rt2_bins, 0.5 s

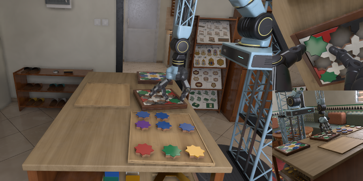R 473 112 50, 0 -1 -100, 98 -17 0, 58, tips 0 -42 176, 30 124 158, 0 40 178, -30 125 157. Base. Camera 680 1173 466, 0 -94 -34, -100 -2 4

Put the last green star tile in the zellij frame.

0 128 130 140 128 128 128 158 128 128 128 128 128 128 128 128 128 128 128 128 128 128 128
